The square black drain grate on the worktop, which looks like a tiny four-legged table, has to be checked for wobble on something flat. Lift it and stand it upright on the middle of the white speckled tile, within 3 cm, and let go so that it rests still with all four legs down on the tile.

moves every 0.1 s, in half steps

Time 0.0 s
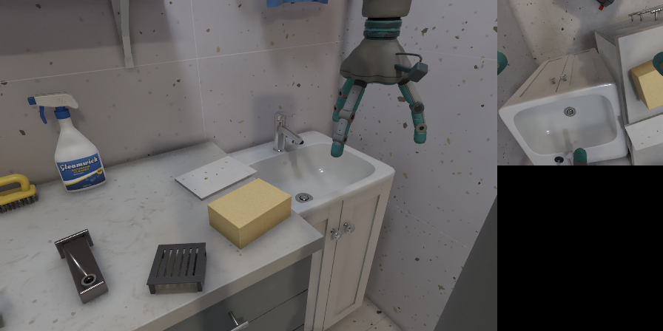C529 R557563394500600500403500525184t500394679i591553679m409553679e558485287

Rt500501500i499500500m501500500
R487504493t500512500i490494500m510494500
R466510483500498500500
R446516475500494500500t500510499i491495499m509495499
R431522468501492499500t500507499i491495499m509495499
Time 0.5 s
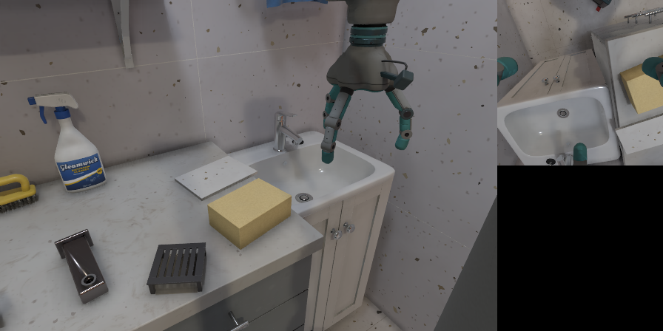C529 R548565389500600500402500522164t500408679i579546679m421546679e557485284

R419526462503492500500t500506500i492495500m508495500
R411526459501492501500t500506500i496497500m504497500
R409528458500492500500t500500501i498499500m502499500
R408530456500492500500t500505502i485492501m515492501
R408528456501492501500t500502500i499500500m501500500
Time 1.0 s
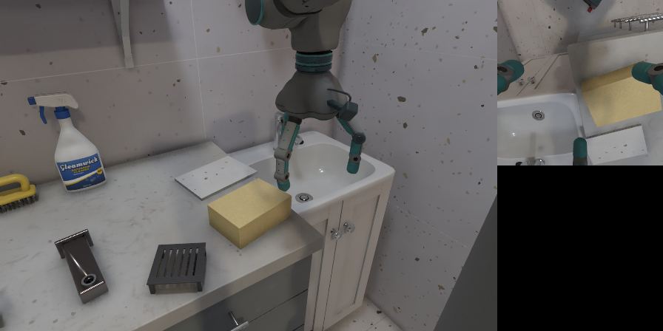C529 R524573378501600502401501514139t500416680i566538680m434538679e555484277

R409528458501492501500t500505500i495497501m505497501
R411530456501492501500t500500499i506503499m494503499
R408528456501492501500t500500499m496502499
R408528456500492503500
R409528458500492503500
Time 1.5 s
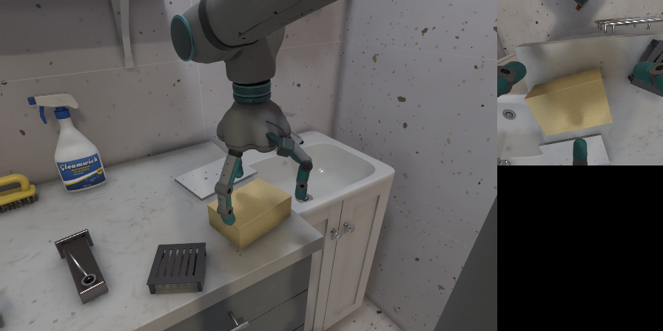C529 R498581366502600503400501507145t500417679i571541679m429541679e551484275

R409528458501492501500i501501500
R408528456500492500500
R409530458499492501500
R411528459500492503500
R418526463501492501500
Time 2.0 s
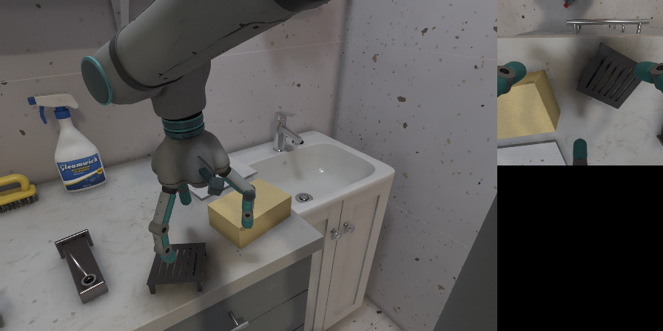C529 R473589355502600504400502499146t500417679i572542679m429541679e543486277

R429522469501492501500
R443518475
R458512480500496503500
R475508486
hold
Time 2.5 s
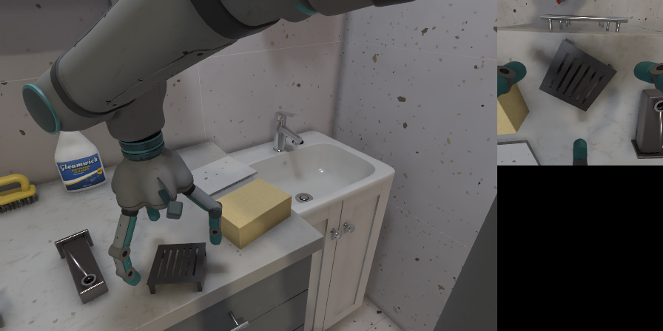C529 R461593349502600505400502495146t500417679i572542679m429541679e536488278

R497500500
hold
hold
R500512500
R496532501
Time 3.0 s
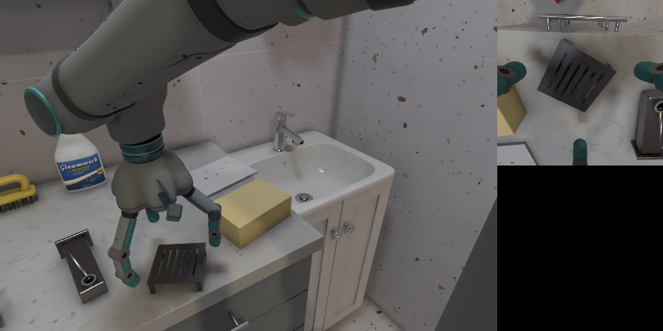C529 R461595349501600505400501495146t500417679i572542679m429541679e536489278

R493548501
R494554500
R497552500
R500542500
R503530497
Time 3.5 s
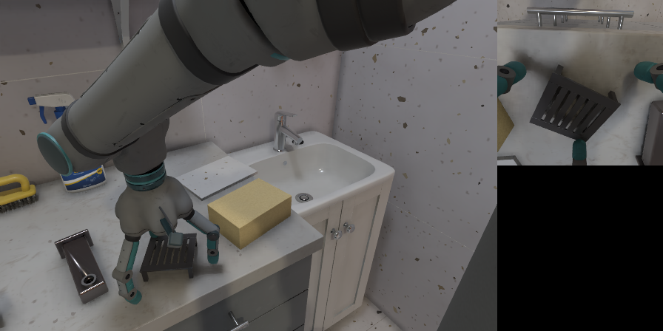C529 R459606350499600507400500495146t500417679i572542679m427540677e532491280

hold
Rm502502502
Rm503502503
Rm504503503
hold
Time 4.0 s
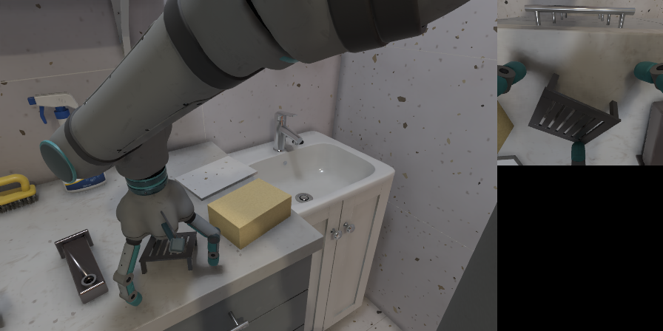C529 R459607350498600509400499496149t500417679i572542679m423541678e533491279

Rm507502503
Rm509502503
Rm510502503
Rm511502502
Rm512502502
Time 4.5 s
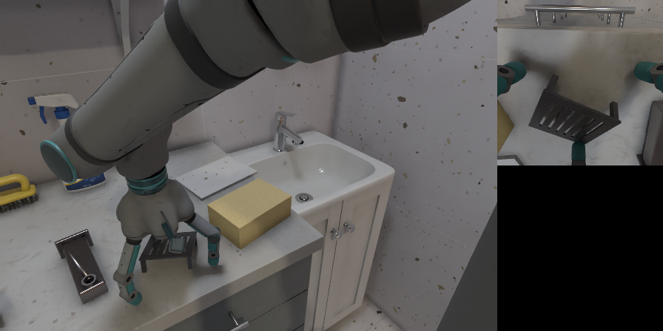C529 R459606350498600509400498496148t500417679i572542679m424541678e533491279

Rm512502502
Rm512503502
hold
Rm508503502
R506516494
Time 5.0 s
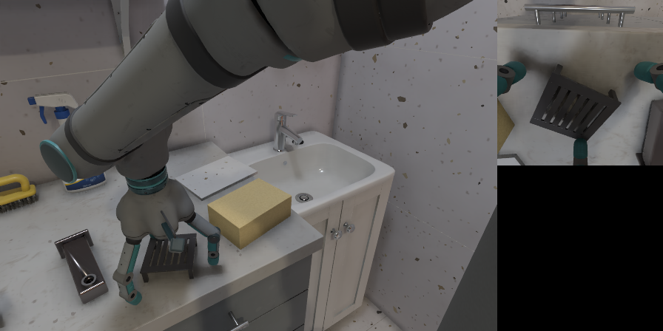C529 R459606350498600510400498496145t500417679i572542679m430541679e533490279

R506504494m506503502
R504488496m506503502
R501464499m506502502
R494450508493496496500
R483456525497494497500m496498499
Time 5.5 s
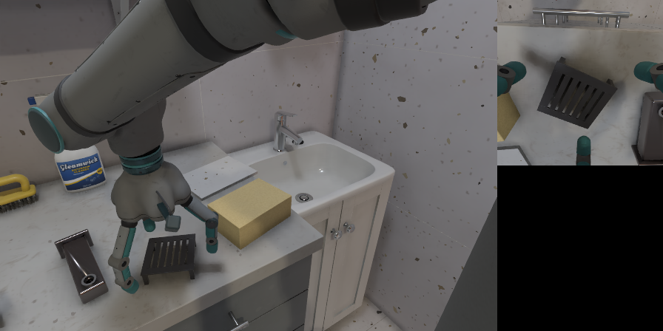C529 R459598351500600506400501494143t500417679i572542679m435544681e533490279

R477476537499494499500m494497498
R477486537m494498498
R483496528500498500500
R492500514
R497500506
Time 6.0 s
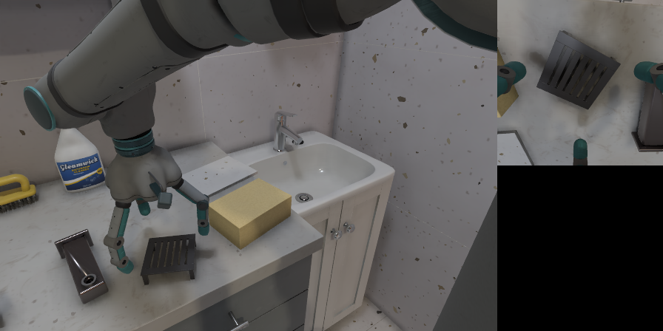C529 R454596358501600505400501492146t500417679i572542679m428542679e528493284

hold
hold
R501514490500496500500
R501532482500494500500
R501544484500494500500
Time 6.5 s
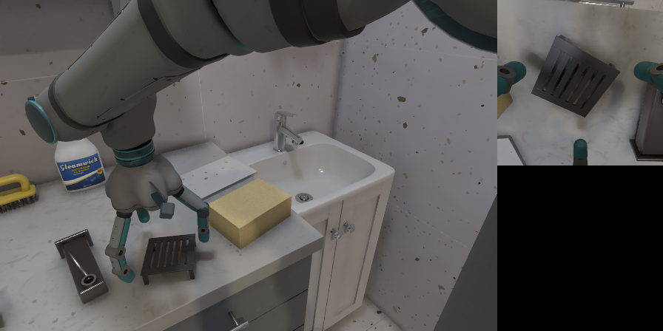C529 R454601356501600505401501489146t500417679i572542679m428542679e528493284

R501546490500496500500
R500540494
R501530499
R500516500
R500504500
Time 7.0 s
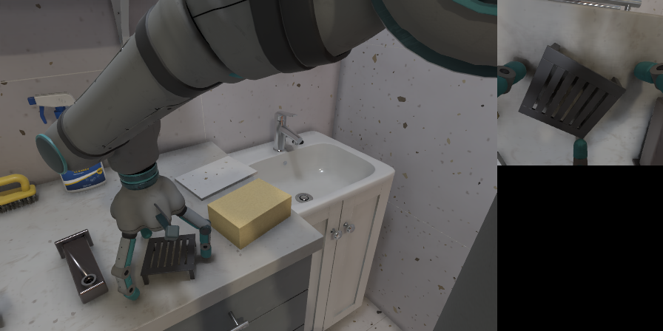C529 R454609355501600505401501487146t500417679i572542679m428542679e526495285

hold
hold
Rt500513500i490494500m510494500
hold
R500500500t500510500i490494500m510494500
Ri490494500m510494500
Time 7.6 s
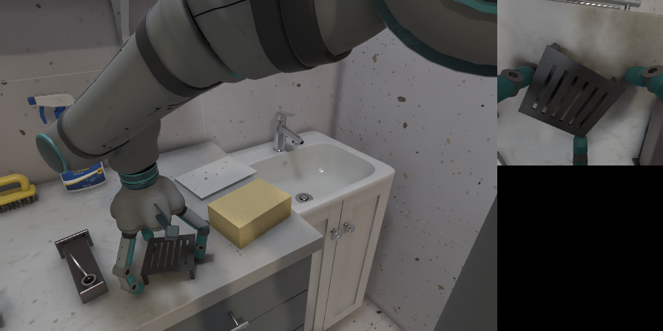C529 R454609355501600505401501487121t500429679i561535679m439536679e526495285

Rt500494500i490494500m510494500
Rt500490500i490494500m510494500
Rt500492500i490494500m510494500
Rt500504500i498499500m502499500
Rt500511500i494498499m506498499
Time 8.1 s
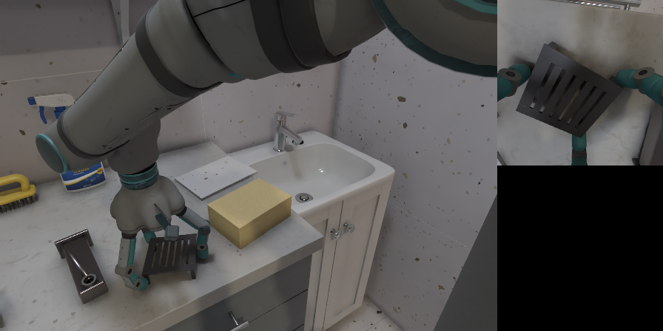C529 R454609355501600505401501487113t500425679i554529679m446530679e526495285

Rt500513500i489496498m511496498
Ri489495498m511495498
Ri489495498m511495498
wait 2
R500484500
R499466501
R494454514
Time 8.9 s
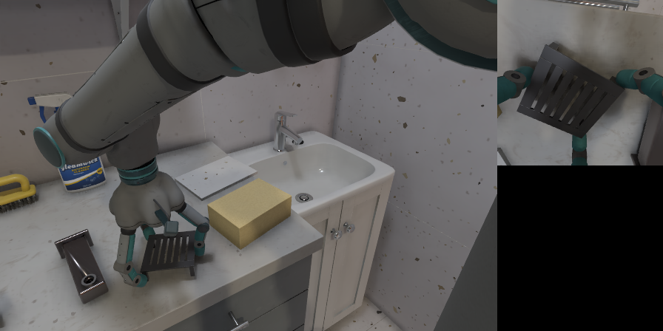C529 R454605355500600505401501487109t500429679i553529679m447530679e527494284

R492454528499498499500
R483468554499490499500
R475486576500484500500
R473500589500480500500
R475498593501478501500
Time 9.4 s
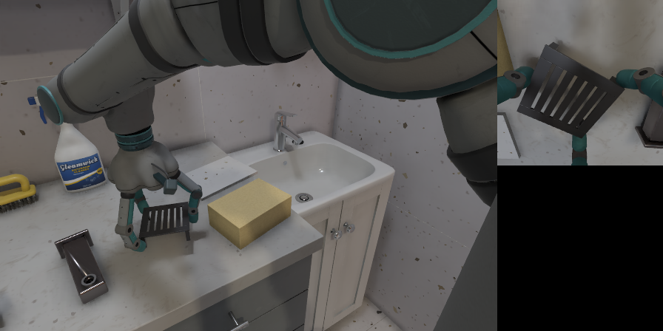C529 R449599372500600505403501477109t500429679i553529679m447530679e520500293

R485500595501478501500i488496498m512496498
R492498596503478500500
R497498596501478499500
R502498595501478501500
R519500592501478501500
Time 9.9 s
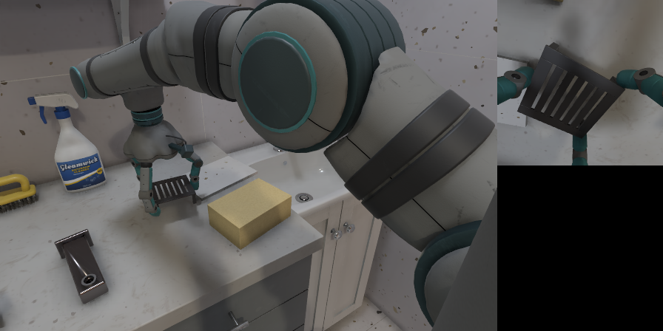C529 R447599398499600504410501456109t500429679i553530679m447530679e512515310

R536498586501478501500
R548498582501480501500
R557498579503480500500
R560500573501478499500
R557500571500480500500
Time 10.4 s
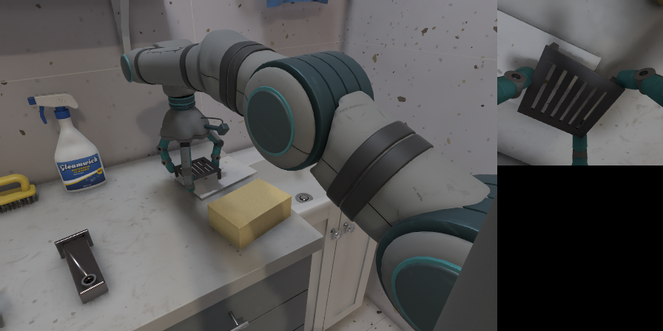C529 R460599420498600504421501438109t500429679i553530679m447530679e514527323

R550502561500486500500
R541506549503492500500
R526514534503496500500
R516520521
R506516508
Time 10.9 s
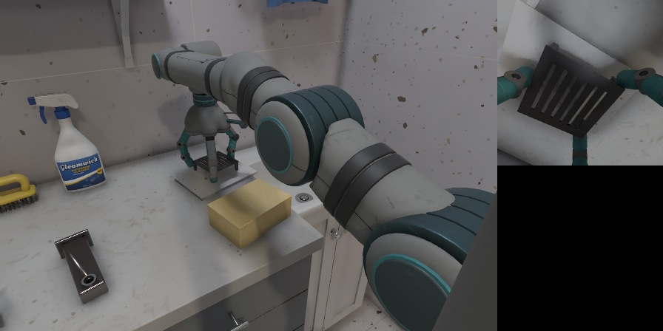C529 R470602432497600504427501432109t500429679i553530679m447530679e516537331

Ri487497498m512496498
hold
hold
R501508499
R501516499
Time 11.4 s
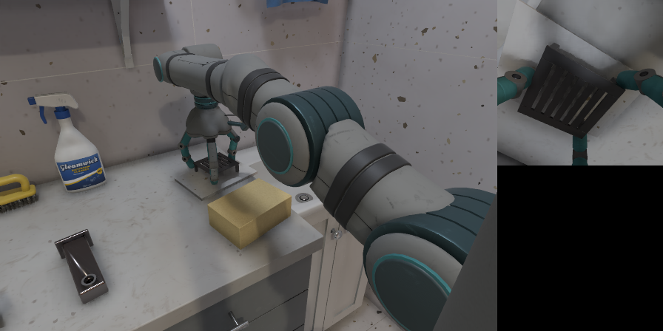C529 R470604432498600505426501432109t500430679i553531679m446531679e516537331

R500516500t500505500i489496499m512497499
R499510501
hold
Ri487495498m513495498
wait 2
R500502500t500502500i494498499m507498499
Rt500501500i500500501m500500501
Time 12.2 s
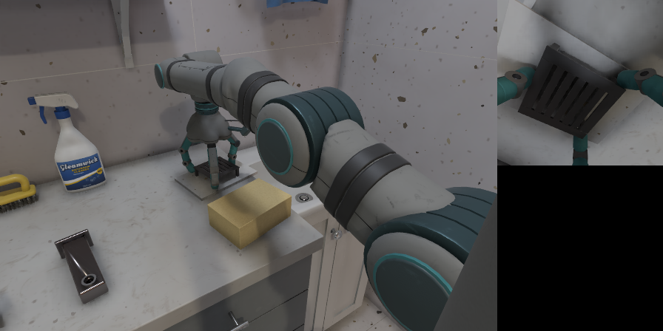C529 R470607432498600505426501432111t500430679i554532679m446532679e516537331

Rt500498500i502501500m498501500
Rt500496500i503502500m496502500
Rt500489500i512507500m488507500
R500498500t500490500i513508500m487508500
Rt500497500i510505500m491505500
Ri504502499
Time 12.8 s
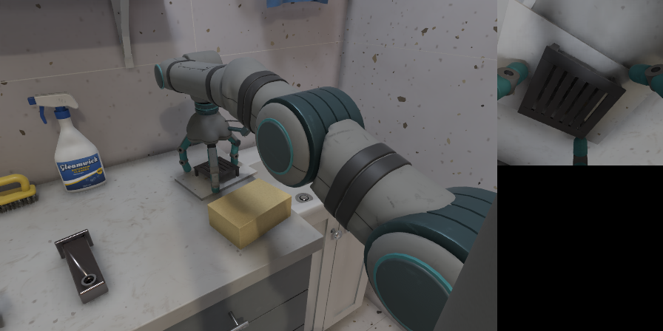C529 R470607432498600505426502432138t500419679i567539679m433539679e516537331

hold
hold
R501488499t500496500i504502500m496502500
R501466499
R503442494
R507430487m498501499
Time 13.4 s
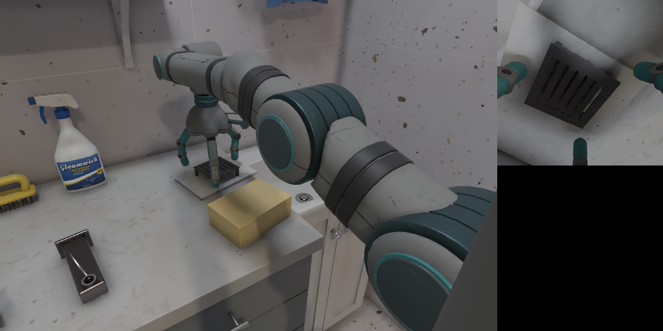C529 R471600432498600505426502432145t500418679i571541679m429541679e516535331

R511430477
R518444465
R520458460
R517468466
R511482477
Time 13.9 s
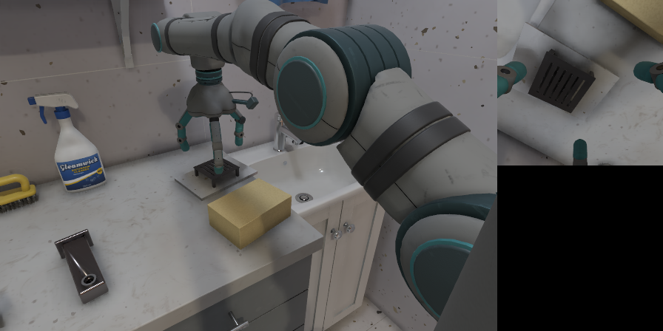C529 R475586424497600505426502432146t500417679i572541679m428542679e521519323

R506490492
hold
R500500500
hold
hold
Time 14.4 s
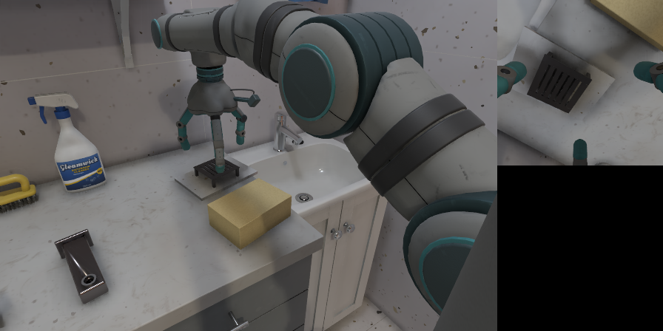C529 R476585422498600505426502432146t500417679i572541679m428542679e522517322

hold
hold
hold
hold
hold
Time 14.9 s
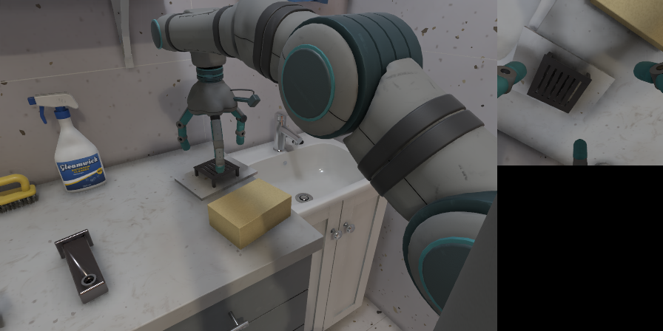C529 R476585422498600505426502432146t500417679i572541679m428542679e522517322

done
